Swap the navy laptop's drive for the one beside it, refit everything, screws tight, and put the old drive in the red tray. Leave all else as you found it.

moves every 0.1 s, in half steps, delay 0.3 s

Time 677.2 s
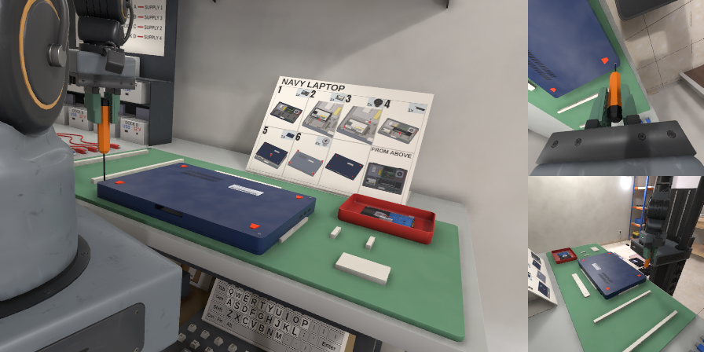C516 R433529407500600500420500440018e444428340

R504508500500566500500
R504508500500566500500
R504508500500566500500
R504508500500566500500
R504508500500568500500
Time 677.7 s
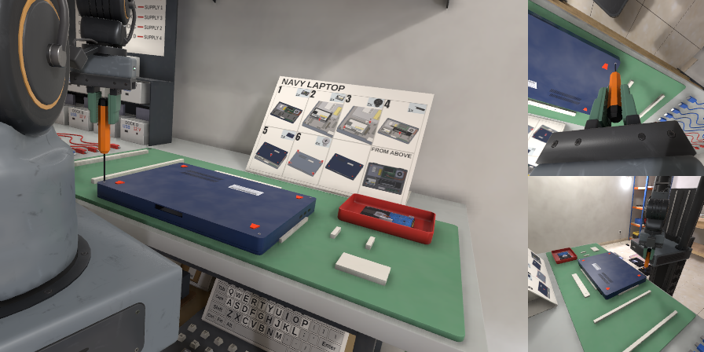C516 R434529408500600500400500495018e444428341

R504508500500566500500
R503508498500566500500
R503508498500566500500
R503508498500566500500
R503508498500566500500
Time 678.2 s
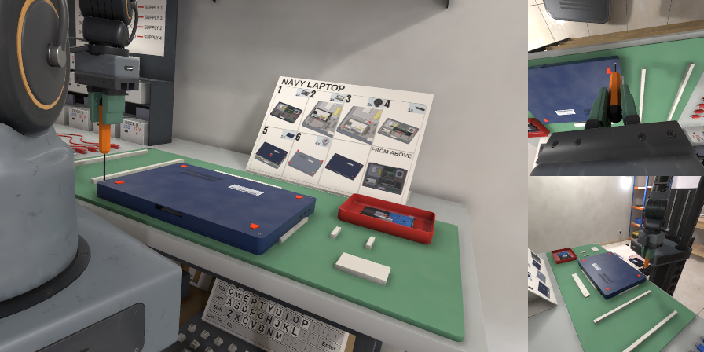C516 R434529408500600500414500552018e445428340

R503508496500566500500
R503508496500566500500
R503508496499566498500
R503508496499568498500
R502508495500566500500
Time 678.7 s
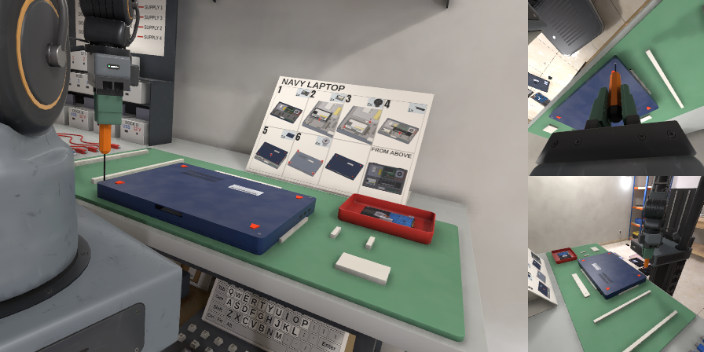C516 R435529407500600500458500591018e445428340

R502508495500566500500
R500508496500566500500
R498508497497566499500
R498508497498566501500
R498508497498566501500
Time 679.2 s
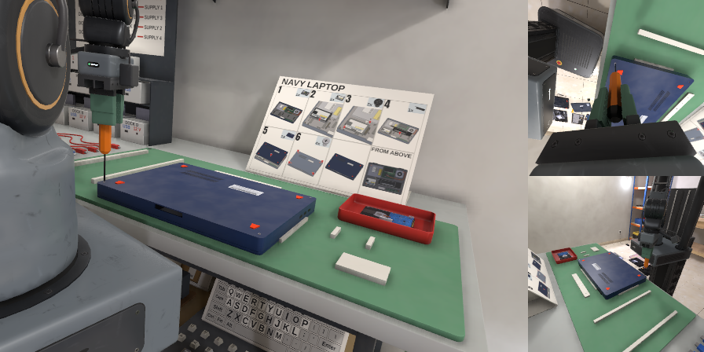C516 R435529406500600501510499599018e445427339

R498508497500566500500
R498508497500566500500
R498508497500566500500
R498508497498566501500
R497508499498562501500
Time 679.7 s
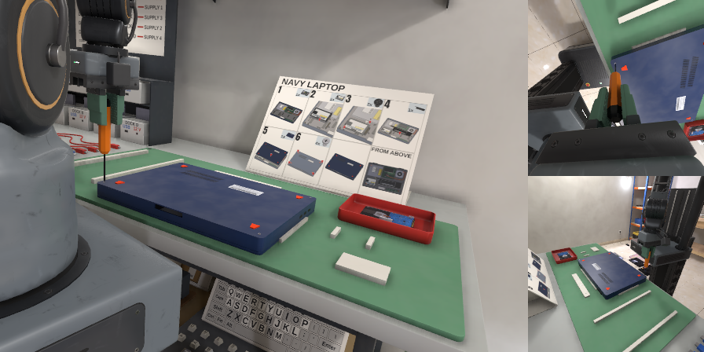C516 R435529405500600500568500573018e445427338

R499508498500540500500
R499508498500516500500
hold
hold
R500500500
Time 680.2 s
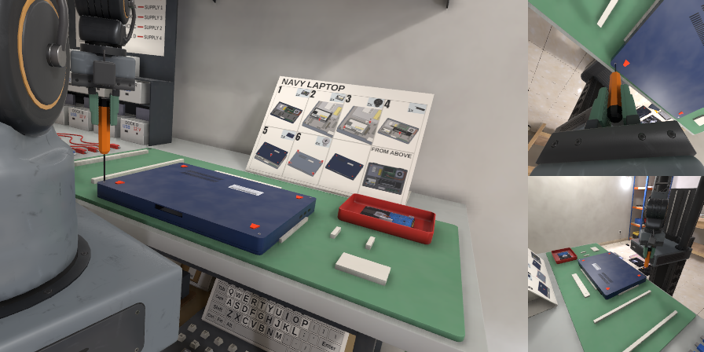C516 R434529405500600501592500540018e445427338

R500494500500492500500
R503492501500452500500
R505496502500406500500
R506500506499382498500
R504500507499378498500
R501498506500378500500
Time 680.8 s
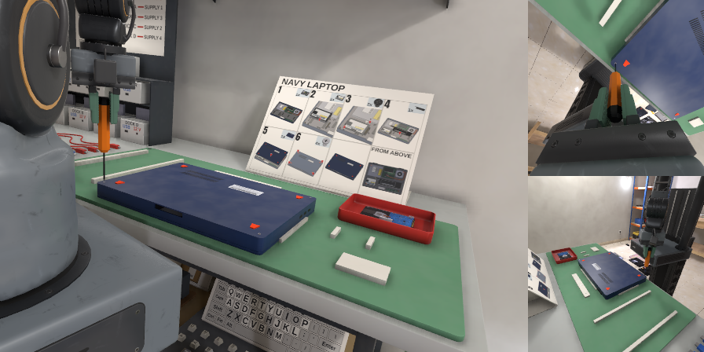C516 R435528405500600500580500560018e445427337

R501500506500376500500
R499500507500376500500
R497500506500376500500
R496500505500378500500
R496500505500378500500
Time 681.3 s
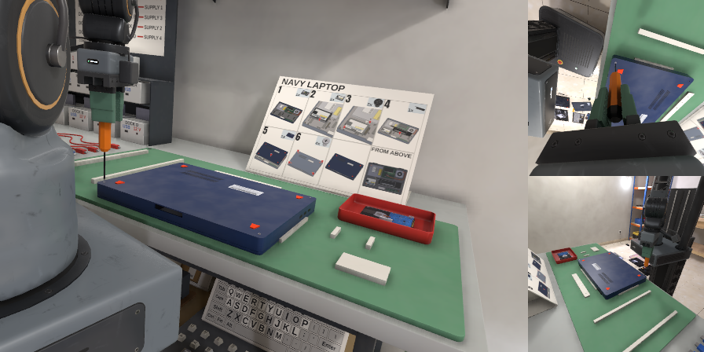C516 R435528406500600500482500598018e445427339

R496500505500378500500
R495500503500376500500
R493500499500376500500
R493500499500378500500
R494500497500378500500
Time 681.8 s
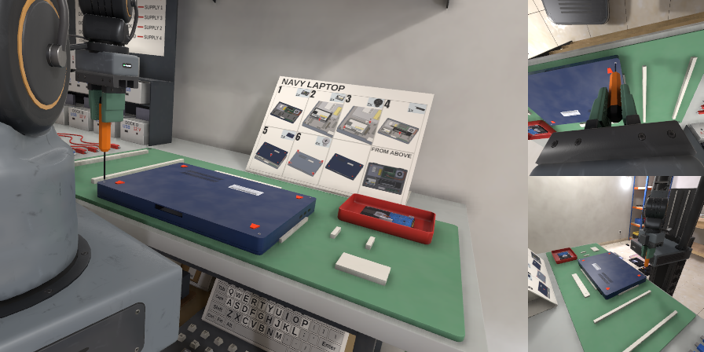C516 R434528408500600500404500527018e445428340

R495500496500376500500
R497500495502376499500
R497498495502376499500
R496498493500378500500
R499500494500378500500
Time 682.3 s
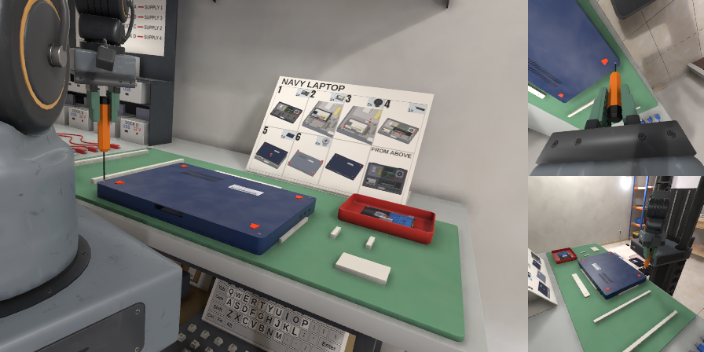C516 R433528407500600500434500425018e444428340

R501502493500378500500
R503500494500376500500
R503500494500376500500
R506500494502378499500
R507500496502378499500
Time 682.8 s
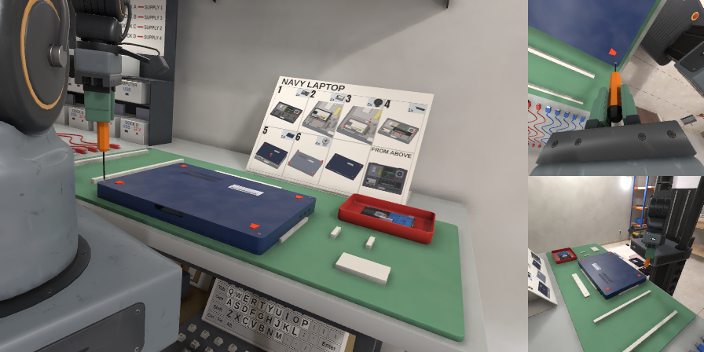C516 R432528405500600500539500408018e444427338

R506498499500384500500
R504504500500426500500
R503508501500472500500
hold
R500502500
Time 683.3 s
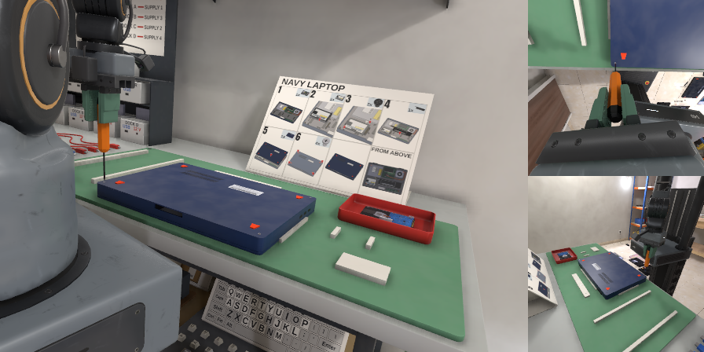C516 R434528405500600500599500489018e445427338

hold
hold
R497504499500526500500
R497504499500554500500
R496506500500566500500
R497508502500568500500
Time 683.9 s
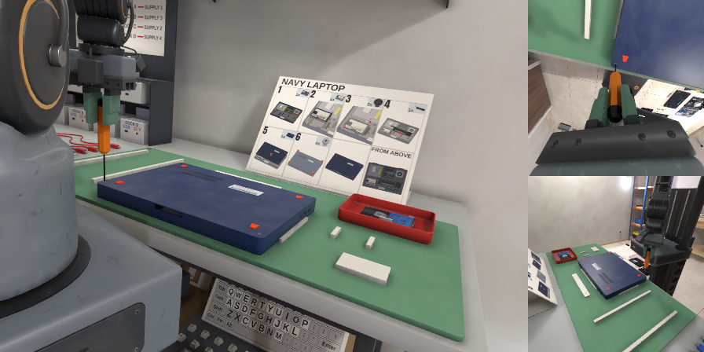C516 R434529405500600500600500494018e445427338

R497508502500568500500
R497508502500568500500
R497508504500568500500
R499508503498568501500
R499508503498568501500
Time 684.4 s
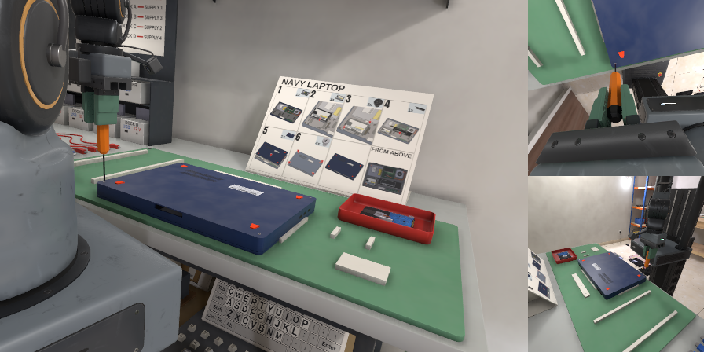C516 R433529405500600500579500438018e444427338

R499508503500568500500
R499508503500568500500
R499508503500568500500
R500508504500568500500
R500508504500568500500
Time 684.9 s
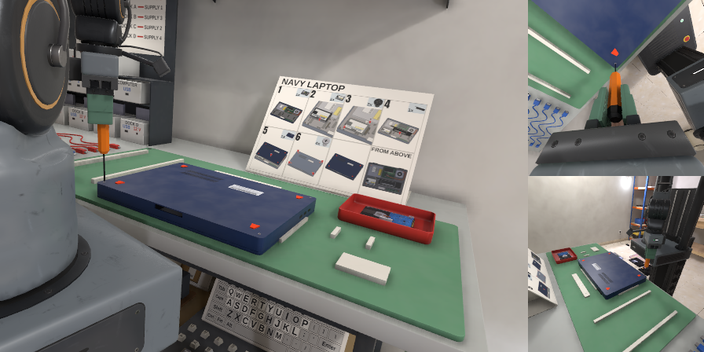C516 R432529406500600500530500404018e444428339

R500508504500568500500
R502508503500568500500
R502508503500568500500
R502508503500568500500
R502508503500568500500
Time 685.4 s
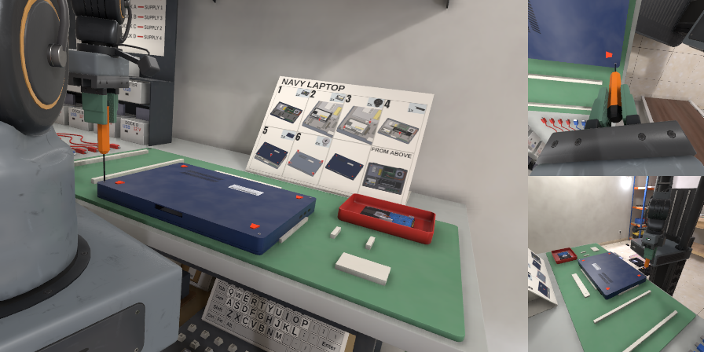C516 R432529407500600500476500403018e444428340

R504508503500568500500
R504508503500568500500
R504508503500568500500
R504508503500568500500
R504508500500568500500
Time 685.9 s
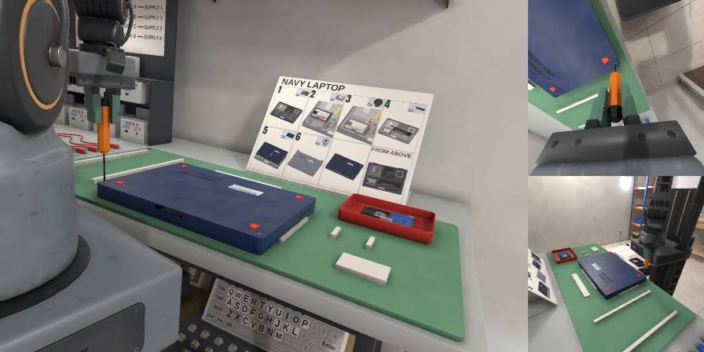C516 R433529407500600500421500439018e444428341

R504508500502568499500
R504508500500568500500
R504508500500568500500
R504508500500568500500
R504508500500568500500
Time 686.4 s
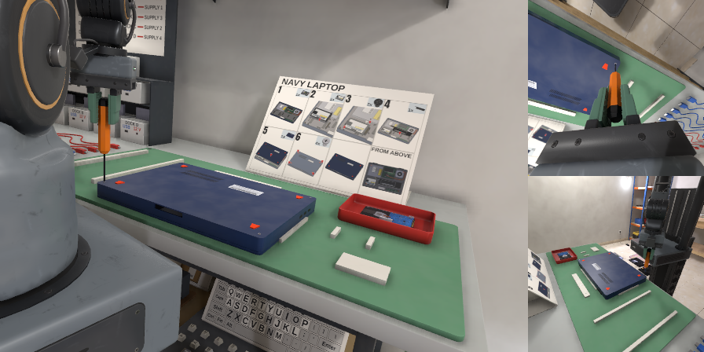C516 R434529408500600500400500495018e444428341

R504508500500568500500
R503508498500568500500
R503508496500568500500
R503508496500568500500
R503508496499568498500
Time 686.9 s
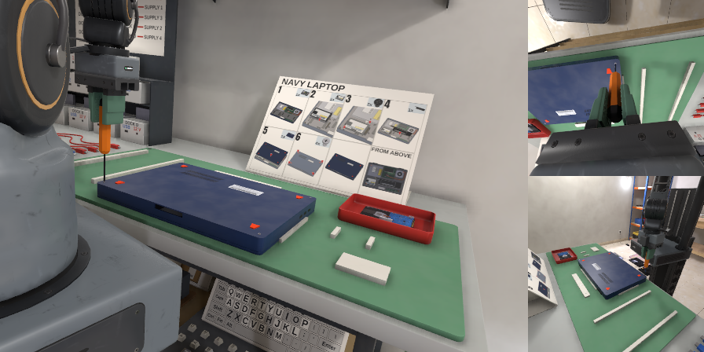C516 R435529408500600500415500553018e445428340

R503508496499568498500
R503508496500568500500
R503508496500568500500
R503508496500568500500
R500508496500568500500
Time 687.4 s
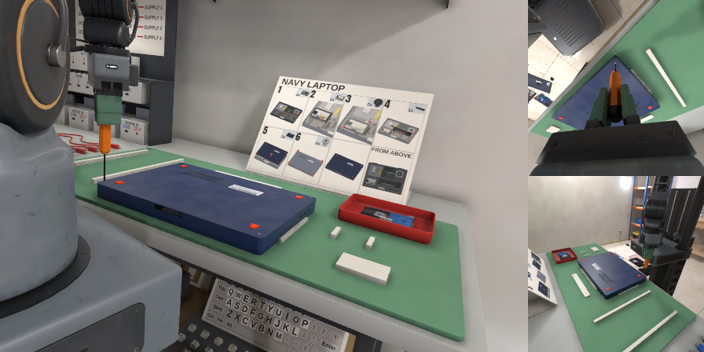C516 R435529407500600500461500592018e445428340

R500508496500568500500
R500508496500568500500
R498508497498568501500
R498508497498568501500
R498508497499568498500
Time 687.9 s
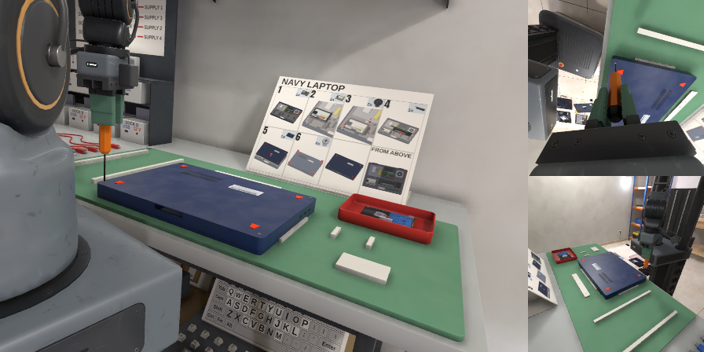C516 R435529406500600500520500598018e445427339

R498508497500568500500
R498508497500568500500
R498508497498568501500
R496508497498562501500
R497508499500540500500
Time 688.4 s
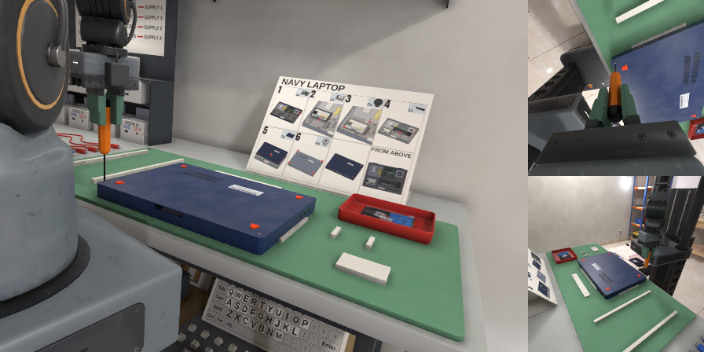C516 R435529405500600500568500573018e445427338

hold
R500508500500504500500
hold
R500506500
R500500500
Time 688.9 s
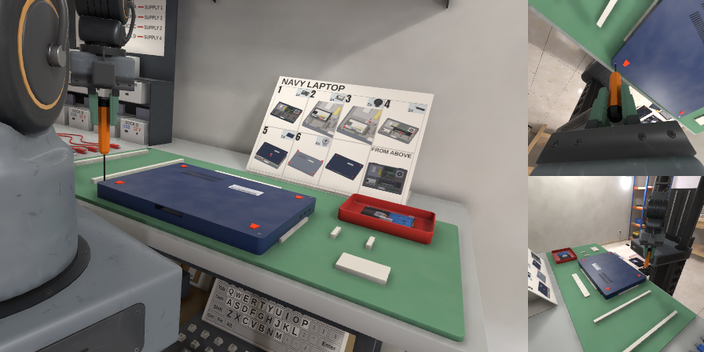C516 R434529405500600500592500539018e445427338

R500494500500492500500
R503492501500452500500
R505496502500406500500
R506500506499382498500
R504500507499378498500
R501498506500378500500
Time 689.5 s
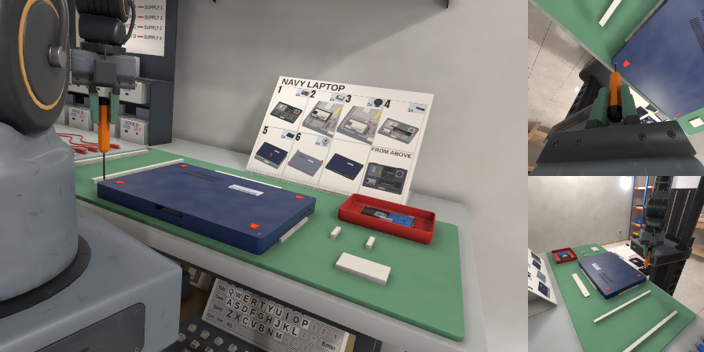C516 R435528405500600500580500559018e445427338

R501500506500378500500
R499500507500376500500
R497500506500376500500
R496500505500376500500
R496500505500378500500
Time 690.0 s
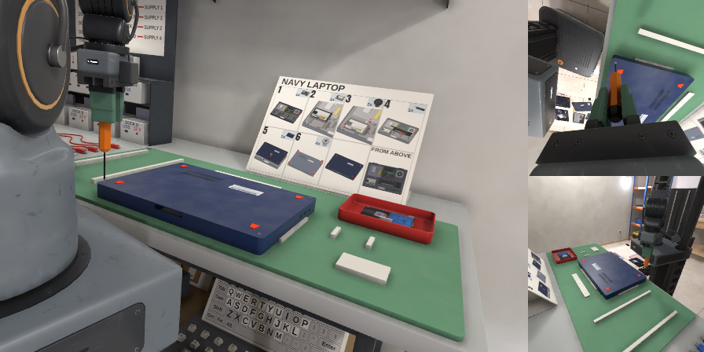C516 R435528406500600500482500598018e445427339

R496500505500378500500
R495500503500376500500
R493500499500376500500
R493500499500378500500
R494500497500378500500
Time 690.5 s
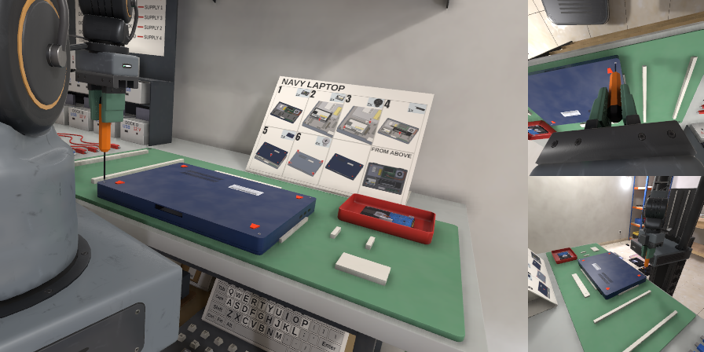C516 R434528408500600500404500527018e445428340

R495500496500376500500
R497500495502376499500
R497498495502376499500
R496498493500376500500
R498500492500378500500
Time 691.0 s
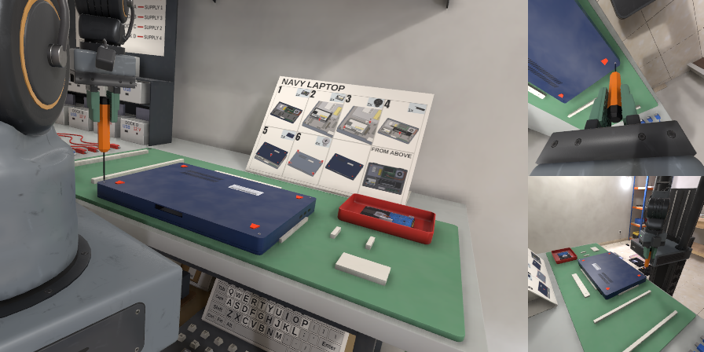C516 R433528407500600500434500425018e444428340

R501502493500378500500
R503500494500378500500
R506500494500376500500
R507500496502376499500
R505500497502376499500
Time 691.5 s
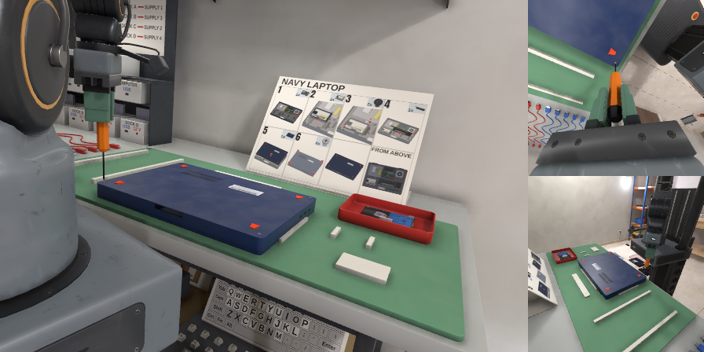C516 R432528405500600500539500408018e444427338

R505500497500386500500
R503504498500428500500
R503506501500472500500
R500506500
R500502500
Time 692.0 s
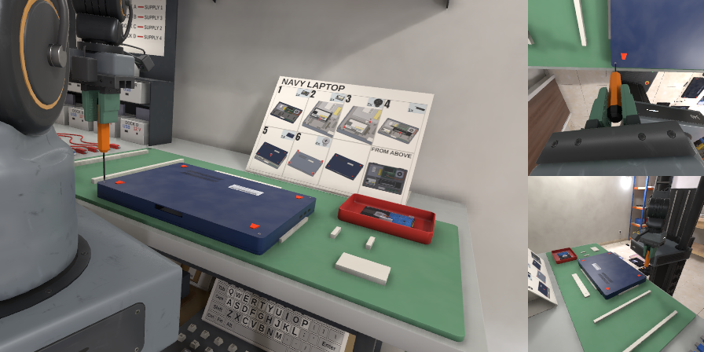C516 R434528404500600500599500489018e445427338

hold
hold
R500504500500526500500
R497504499500554500500
R496506500500566500500
R497508502500568500500
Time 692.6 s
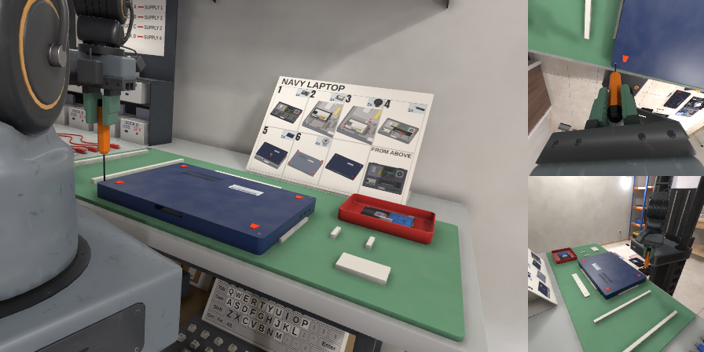C516 R434529405500600500600500493018e445427338

R497508502498568501500
R497508502498568501500
R497508502500568500500
R497508502500568500500
R499508503500568500500
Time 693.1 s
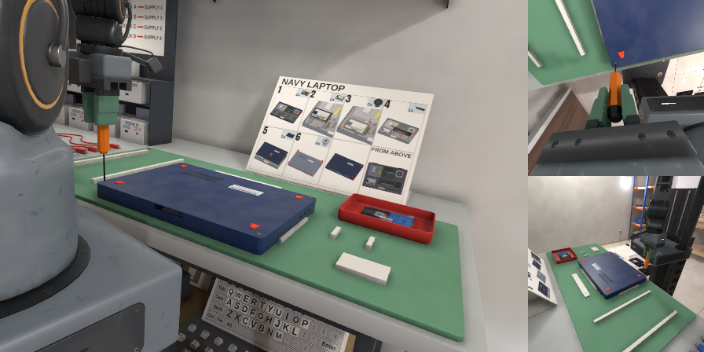C516 R433529405500600500579500438018e444427339

R500508504498568501500
R500508504498568501500
R499508503500568500500
R499508503500568500500
R499508503500568500500
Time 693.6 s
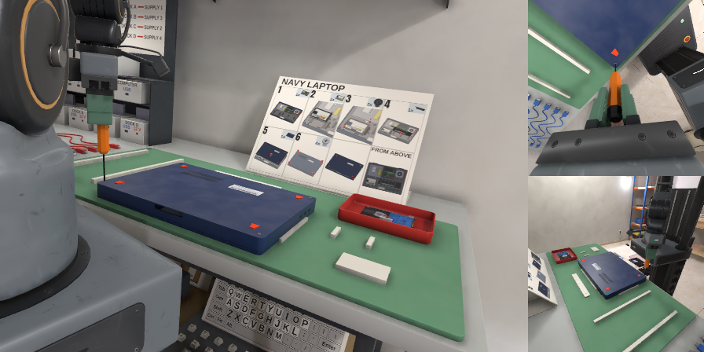C516 R432529406500600500529500404018e444428340

R502508503500568500500
R502508503500568500500
R502508503500568500500
R502508503500568500500
R504508503500568500500
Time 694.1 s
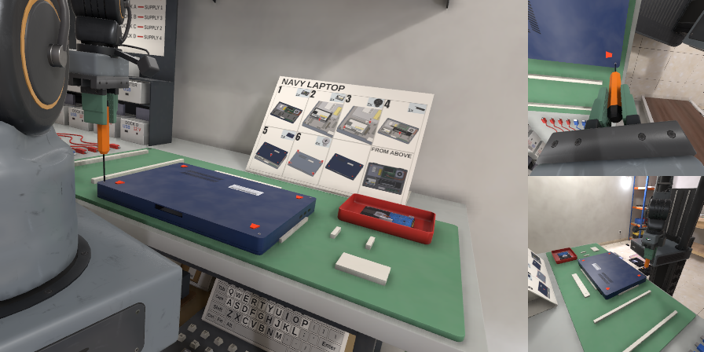C516 R432529407500600500470500405018e444428340

R504508503500568500500
R504508503500568500500
R504508503500568500500
R504508503500568500500
R504508503500568500500
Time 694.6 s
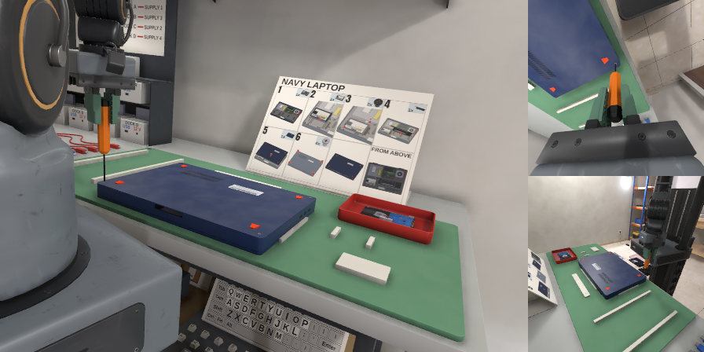C516 R433529407500600500421500439018e444428341

R504508500500568500500
R504508500500568500500
R504508500500568500500
R504508500500568500500
R504508500500568500500
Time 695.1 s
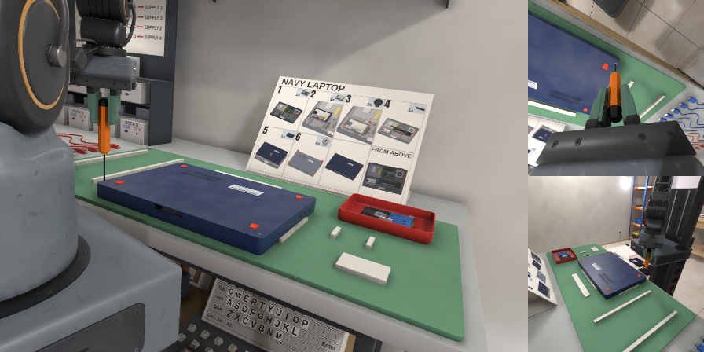C516 R434529408500600500400500495018e444428341

R503508498500568500500
R503508498500568500500
R503508498500568500500
R503508498500568500500
R503508498500568500500
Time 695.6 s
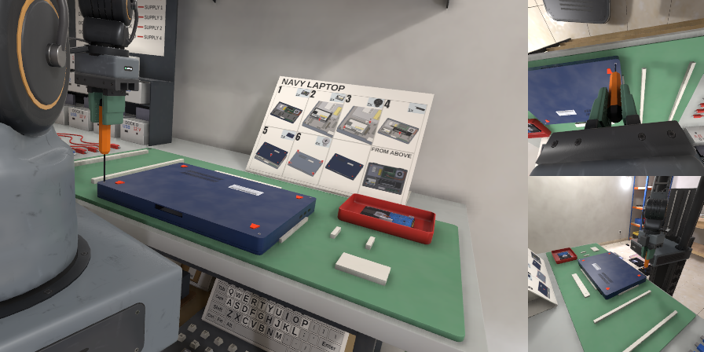C516 R435529407500600500415500553018e445428340

R503508496500568500500
R503508496500568500500
R503508496499568498500
R501508497499566498500
R501508497500552500500
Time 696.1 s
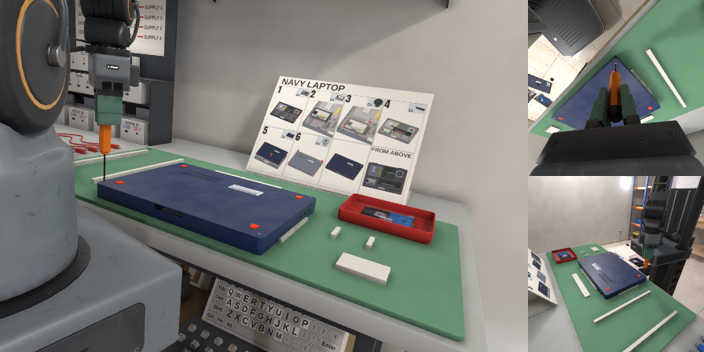C516 R435529407500600500460500592018e445428340

R501508497500534500500
R501508497500526500500
R499508498499524498500
R499508498499524498500
R501508497500524500500
